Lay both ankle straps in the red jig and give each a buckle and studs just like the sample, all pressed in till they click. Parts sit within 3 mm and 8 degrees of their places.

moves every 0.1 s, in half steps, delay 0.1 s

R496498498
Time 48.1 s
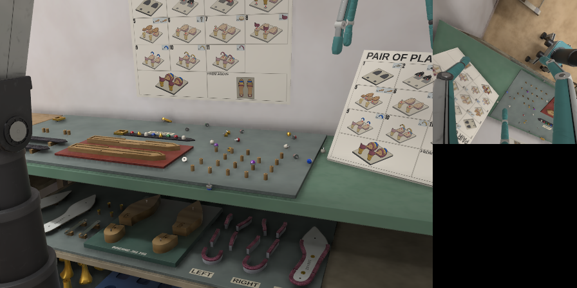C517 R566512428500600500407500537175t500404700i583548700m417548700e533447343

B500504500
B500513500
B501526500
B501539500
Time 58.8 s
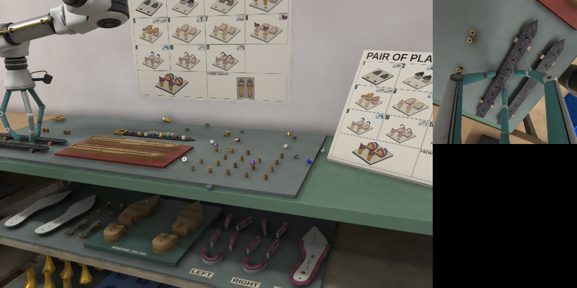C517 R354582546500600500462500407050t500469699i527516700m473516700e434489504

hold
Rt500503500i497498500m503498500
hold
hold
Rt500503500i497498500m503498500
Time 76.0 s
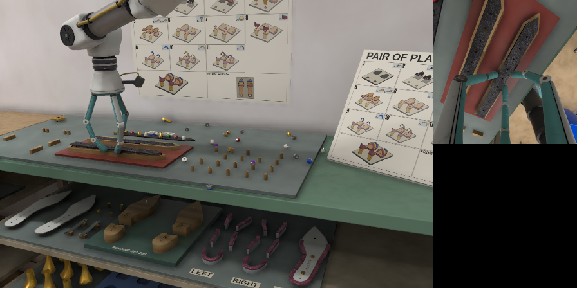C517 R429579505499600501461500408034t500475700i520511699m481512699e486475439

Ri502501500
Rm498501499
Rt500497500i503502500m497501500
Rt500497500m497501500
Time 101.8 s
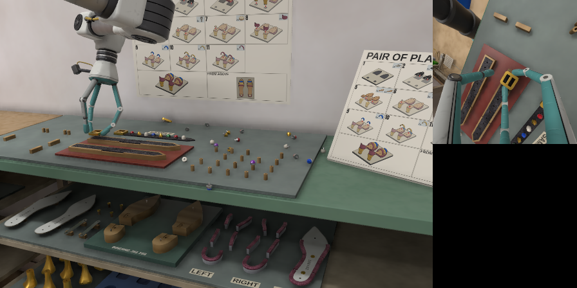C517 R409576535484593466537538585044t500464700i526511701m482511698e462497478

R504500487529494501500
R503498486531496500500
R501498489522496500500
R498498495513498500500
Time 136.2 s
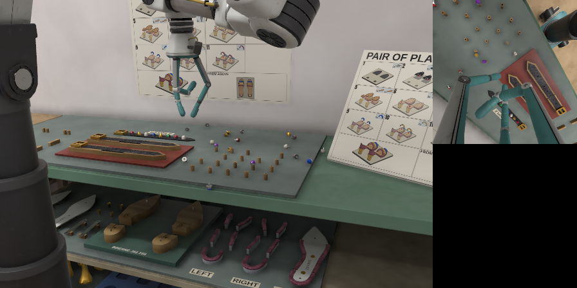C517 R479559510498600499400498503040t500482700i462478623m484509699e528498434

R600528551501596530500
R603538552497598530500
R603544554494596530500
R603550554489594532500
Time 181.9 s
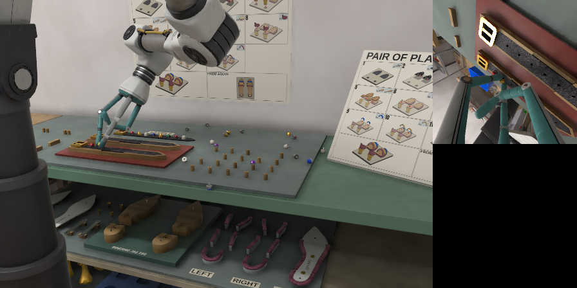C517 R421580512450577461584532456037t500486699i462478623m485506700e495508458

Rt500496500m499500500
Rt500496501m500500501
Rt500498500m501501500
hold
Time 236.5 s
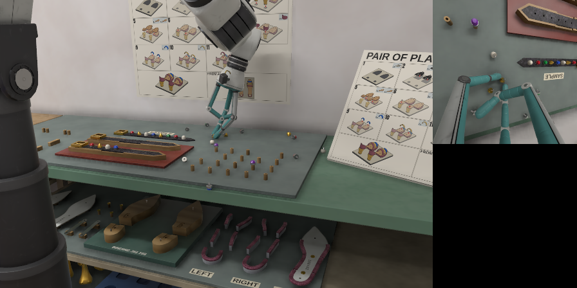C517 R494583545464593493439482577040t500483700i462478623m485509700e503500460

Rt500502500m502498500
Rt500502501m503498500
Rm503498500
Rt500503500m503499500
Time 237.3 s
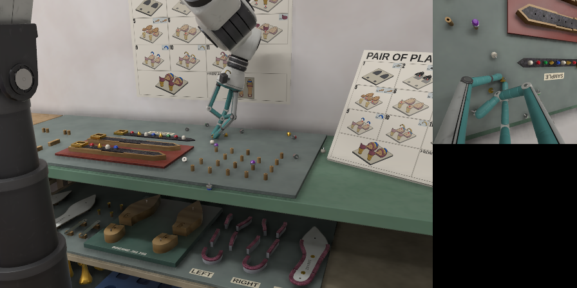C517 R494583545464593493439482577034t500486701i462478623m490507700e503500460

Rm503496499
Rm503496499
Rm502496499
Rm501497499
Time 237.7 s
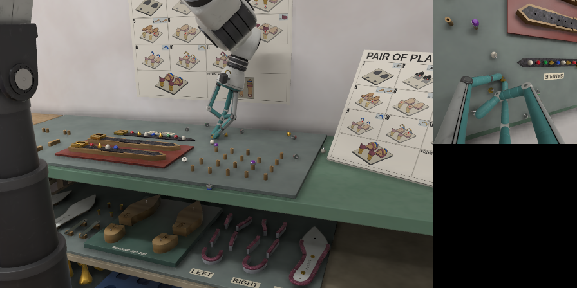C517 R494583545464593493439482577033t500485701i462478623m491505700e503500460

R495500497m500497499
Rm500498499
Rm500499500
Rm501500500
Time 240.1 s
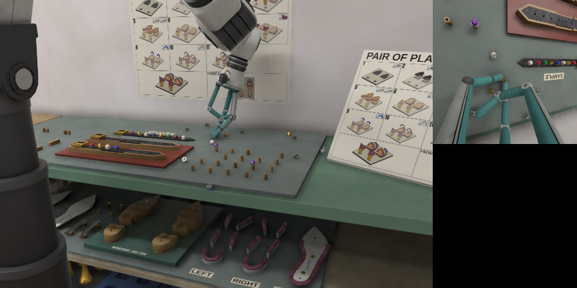C517 R494583545465593493440483578032t500489700i462478623m490507700e503500459

R498478481476534408500e462500524
R500490478477540391500
R502500477482540382500
R505512476489538381500
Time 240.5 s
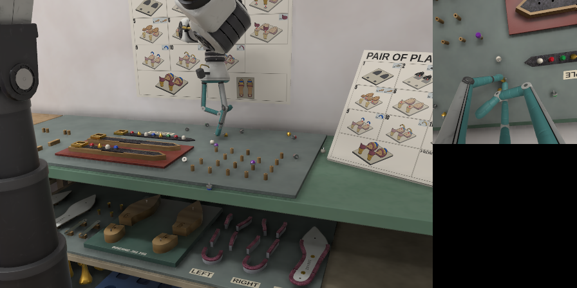C517 R497581541505599484453517586032t500489700i462478623m489506700e499501461

R504518478495534386500
R505522480501526402500e346494552
R503524484503518421500e337484548
R506512492505510449500e369484532
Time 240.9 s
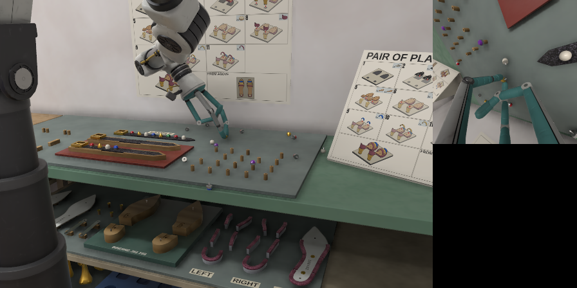C517 R501583537557577473489540591032t500489700i462478623m489506700e477502470

R506502496505506471500e413488518
hold
hold
R500498496
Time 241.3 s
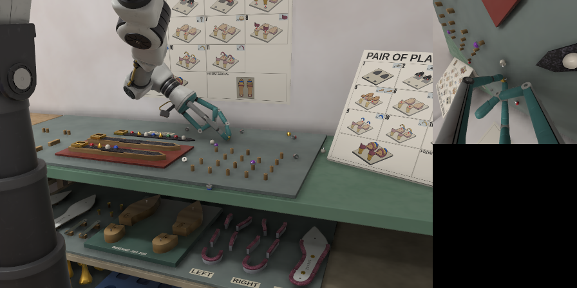C517 R503584536572563471503539592032t500489700i462478623m489506700e461500474

hold
hold
hold
hold
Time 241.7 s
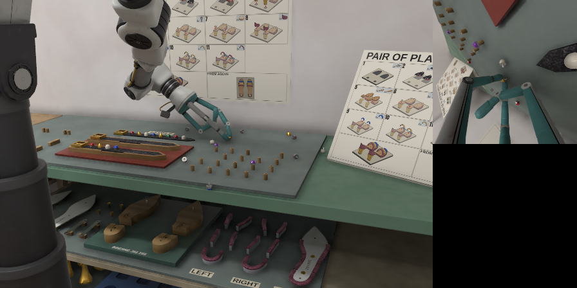C517 R503584536572563471503539592032t500489700i462478623m489506700e461500474

hold
hold
hold
R496496494
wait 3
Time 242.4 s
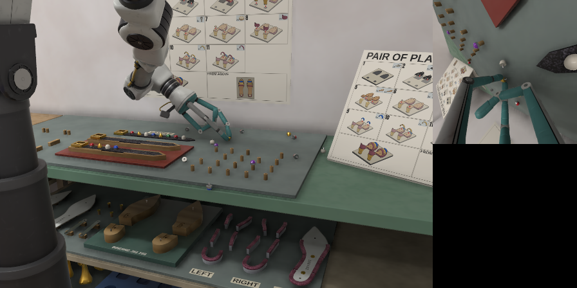C517 R503584536572563471503539592032t500489700i462478623m489506700e462500473

hold
R497498496498500499500
R497500496
R495500496
R497500496
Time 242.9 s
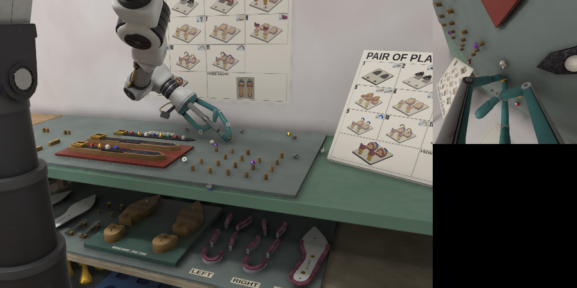C517 R503584536572563471503539592032t500489700i462478623m489506700e459500474

hold
hold
hold
hold
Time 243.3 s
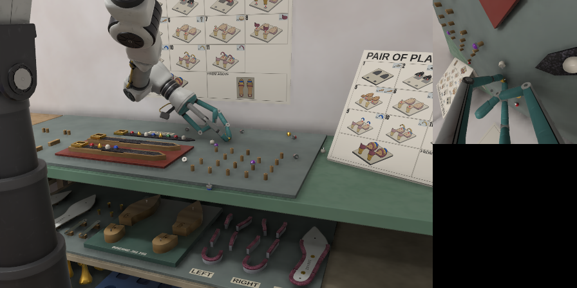C517 R503585536572563471503539592032t500489700i462478623m489506700e456499474

hold
Rt500498499m498501499
hold
hold
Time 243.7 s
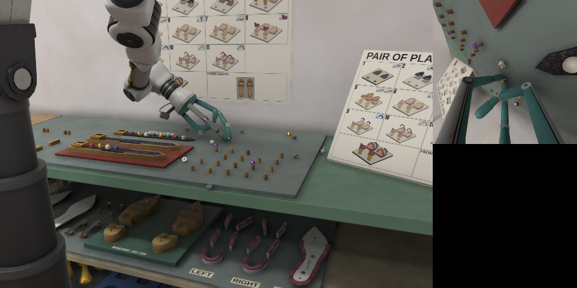C517 R503585536572563471503539592033t500488700i462478623m489506700e456499474

R498496495t500498500m497502501
Rt500496500
hold
Rt500497500
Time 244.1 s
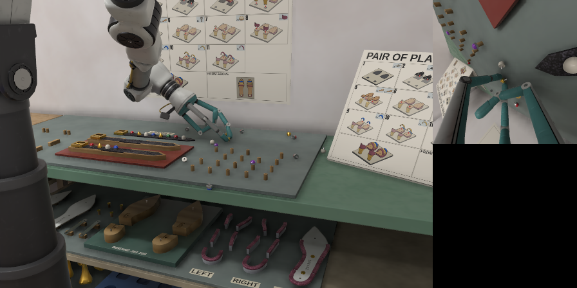C517 R503585536572563471503539592038t500485700i462478623m485508700e456499474

hold
hold
R495488496
R495480496501500503500
R498476495505500513500t500501500e603522476
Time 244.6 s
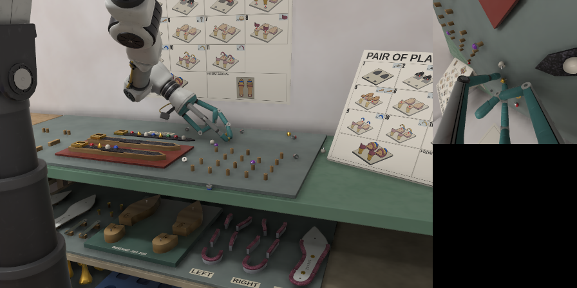C517 R503585536572563471503540592040t500482700i462478623m485509700e457500474

R503474495510500525500
R506474496515500534500
R508472497518500540500
R509474495522500551500
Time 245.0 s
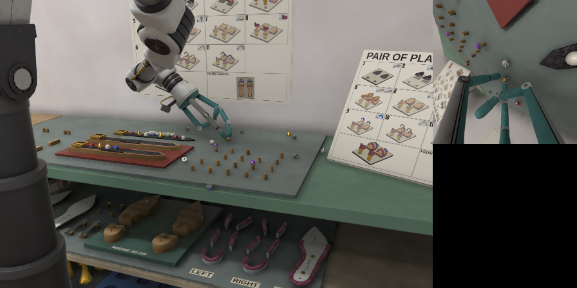C517 R503583535565571473499536593040t500483699i462478623m485509700e476504469

R510478494526500561500
R514480494529500569500
R515482492531500573500
R517482493531500573500
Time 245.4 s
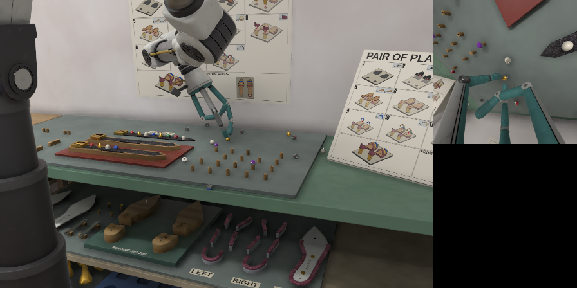C517 R503581535539590484489522597039t500483699i462478623m485509700e496507458

R518486491531500573500
R520488492531500573500e572508415
R518492491527500564500e557504428
R513498495518500545500
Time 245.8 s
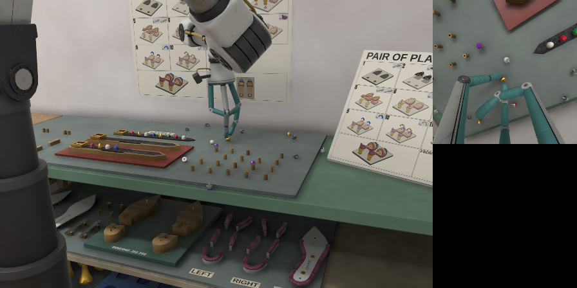C517 R503580535500600500485500599039t500483699i462478623m485509700e510510443

R506506496
R498514499
R496516500
R494514499
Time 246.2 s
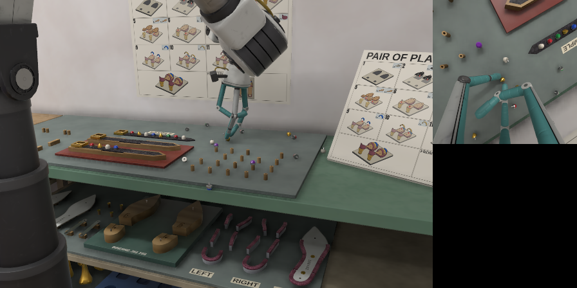C517 R504581535480598507486490598039t500483699i462478623m485509700e515510438

R496510500
hold
hold
hold
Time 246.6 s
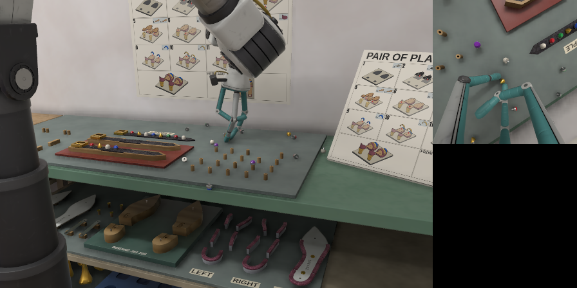C517 R503583535480598507486490598039t500483699i462478623m485509700e514511438

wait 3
R498498499
hold
hold
R497498501t500502501m503498500
hold
Rt500503500m503498500
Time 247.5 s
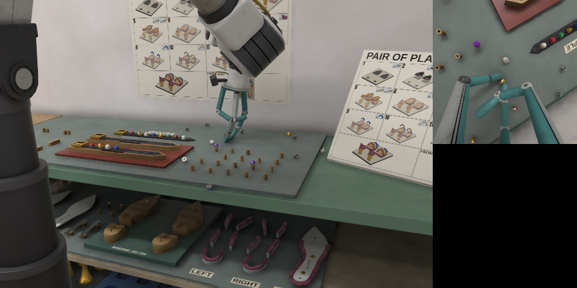C517 R504583535480598507486490598038t500484700i462478623m486508700e514511438

Rt500504499m504498499
Rt500505499
hold
Rt500504500m503497500
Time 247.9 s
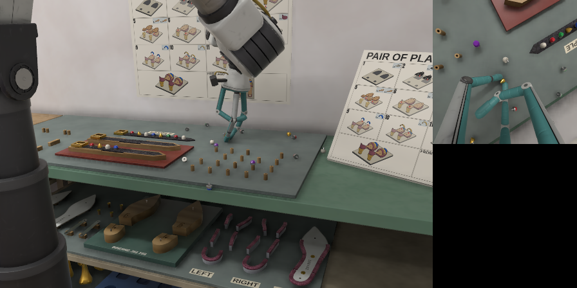C517 R504583536480598507486490598034t500487700i462478623m489507700e514510438

Rt500504499m502496499
Rm502495499
Rt500504498m503494498
Rt500504498
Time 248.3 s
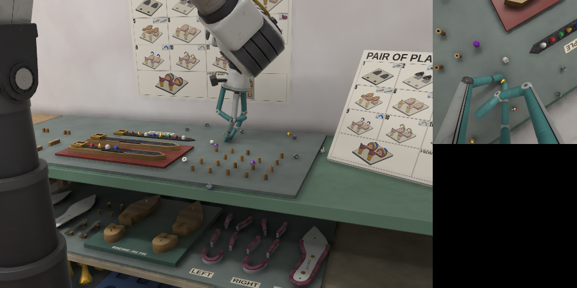C517 R504583536480598507486490598033t500488700i462478623m489507700e514510438

hold
hold
R498488499
R496478498500502500500
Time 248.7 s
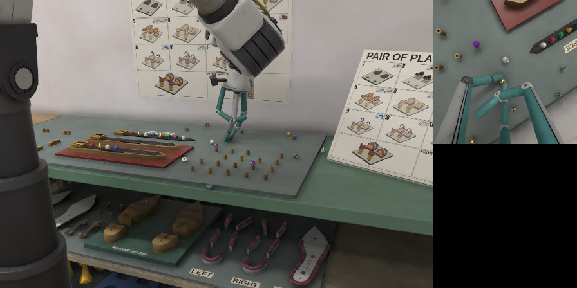C517 R504583536480598507486490598033t500489699i462478623m489507700e514510438

R487468496495506497500
R471466491487514496500
R436468480473528491500
R404470469461540488500
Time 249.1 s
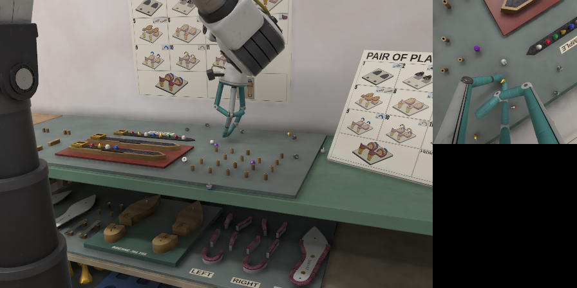C517 R501579535482598505490494599033t500489699i462478623m489507700e514510439

R378476459453550482500
R363480453451552478500e439500562
R356486453452554475500e451484565
R355490450454552471500e460470569
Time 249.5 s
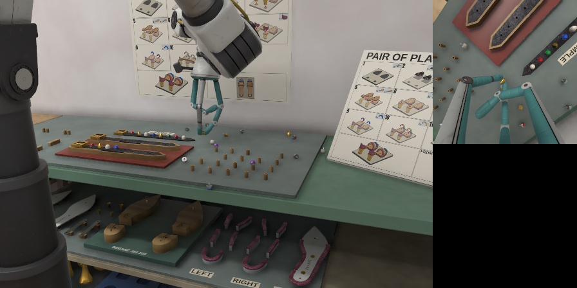C517 R483576527489598484517517597033t500489699i462478623m489507700e505512446

R355496450455552469500e453464573
R356500448457552466500e445460578
R355502450458550464500e431456582
R358504449459550460500e419454581
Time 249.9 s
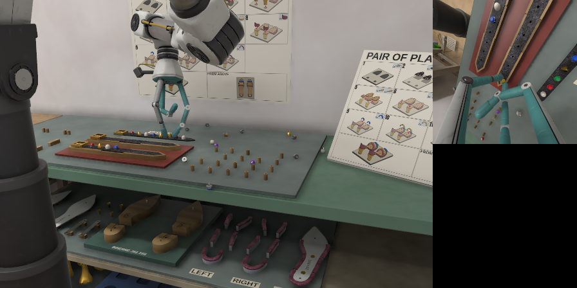C517 R461575517499593462547534581033t500489699i462478623m489507700e497507458

R370508452462546459500e410456576
R384512459467540462500e405460567
R413516469475530470500e417468551
R441516480484522479500e437478534
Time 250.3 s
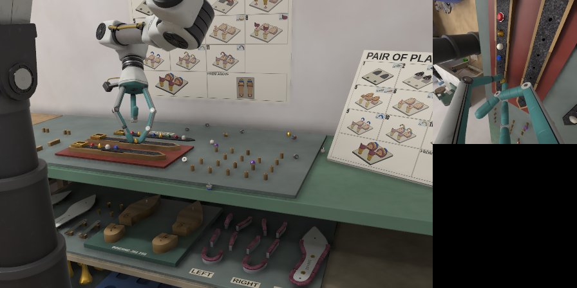C517 R441576508507582443572535560033t500489699i462478623m489507700e483500470

R469510487
hold
hold
R496498498500500500500
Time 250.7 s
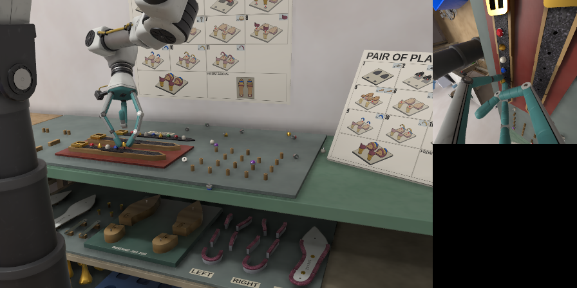C517 R436578506509578439579532552033t500489699i462478623m489507700e475498474

hold
hold
hold
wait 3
R498502499
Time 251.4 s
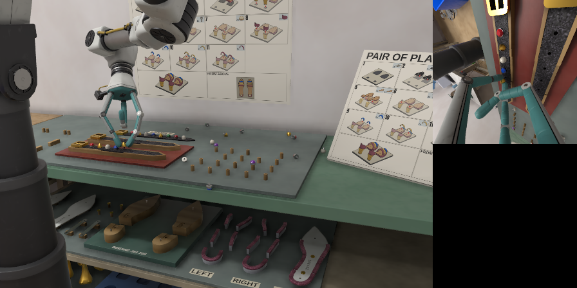C517 R436578506508578438579533552033t500489699i462478623m489507700e475497474

R498504499499502497500e494490508
R498506499e495484511
R498504499e497482512
R498504499500500500500e497484510
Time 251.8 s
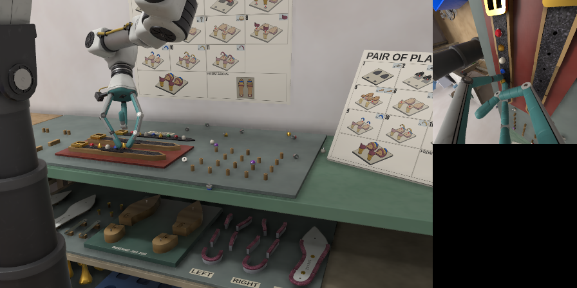C517 R436579506509578438579532552033t500489699i462478623m489507700e475497474

R498504499e498486508
Re498490508
hold
hold
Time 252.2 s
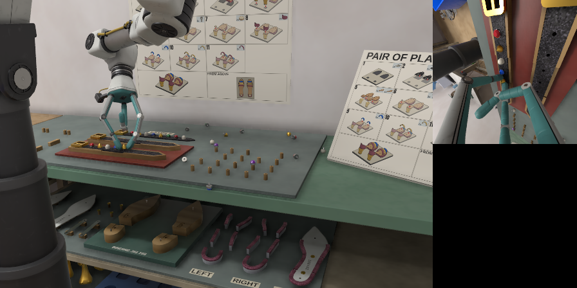C517 R436579506509578438579532552033t500489699i462478623m489507700e475494476

hold
hold
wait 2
Rt500498499m497502500
hold
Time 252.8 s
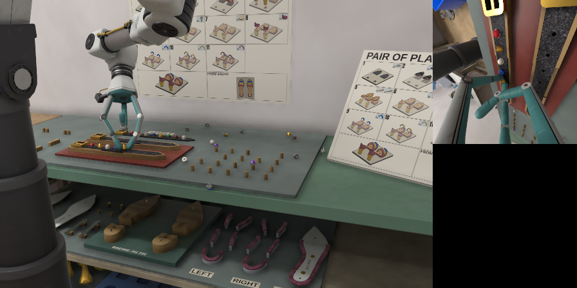C517 R436579506509578438579532552033t500489699i462478623m489507700e475494476

hold
Rt500496501
hold
Rt500497501
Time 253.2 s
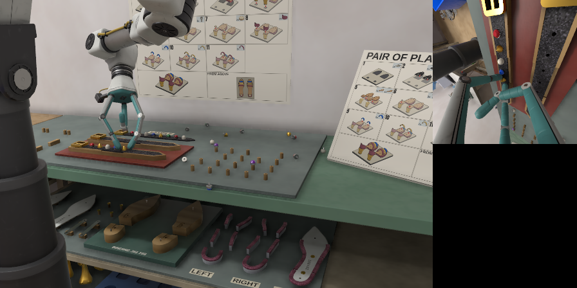C517 R436579506509578438579532552038t500485699i462478623m486509700e475494476

Rm499500499
Rt500499500
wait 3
R498486499e505486507
R500474500e516472512
R506468510505502498500e527458518
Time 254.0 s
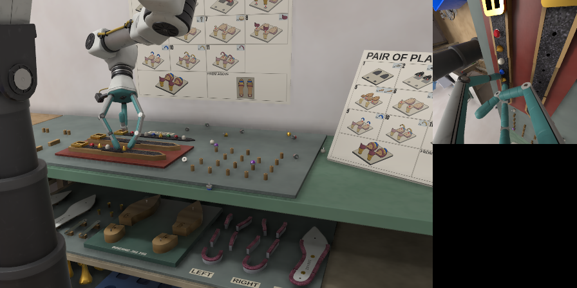C517 R436579506509578438579532552040t500482699i462478623m485509699e475494476

R516472526514506498500e539452517
R539478557524510496500e543452512
R561482585536514495500e553456506
R576486608542516496500e549462504
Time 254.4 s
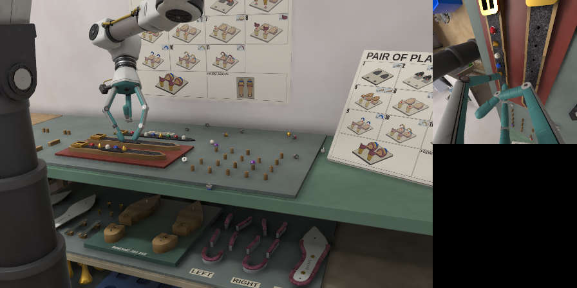C517 R440575512508583444581527552040t500482699i462478623m485509699e481487479

R586490622545518495500e545468499
R587494627546518498500e536474500
R588496630546520498500e527488495
R590498630545520499500e521492494
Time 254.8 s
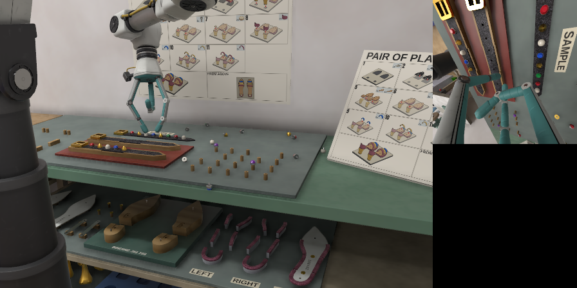C517 R453575533505593465587514548040t500482699i462478623m485509699e488481479

R590500626545520499500e518496495
R584504616542518500500e513494495
R573506602539516501500
R555508578530514501500
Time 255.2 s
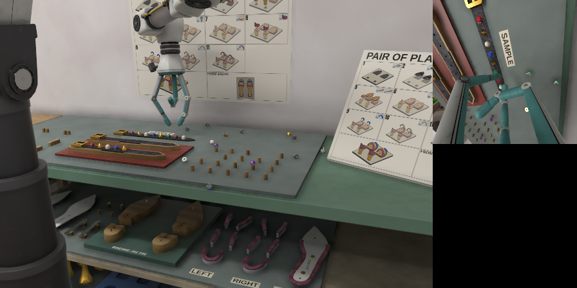C517 R466576555502599487591504540040t500482699i462478623m485509699e491480478

R537508551521510502500
R520506527513506500500
hold
R501498503
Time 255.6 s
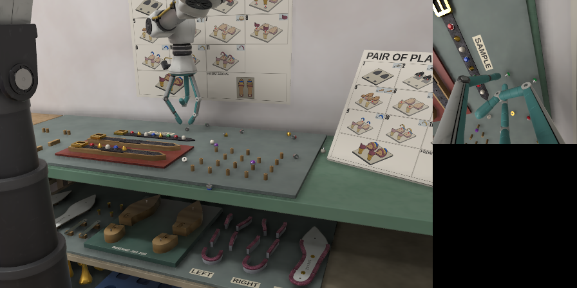C517 R473577565500600499594501535040t500482699i462478623m485509699e492480478

hold
hold
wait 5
R499510506
R500522513502498501500
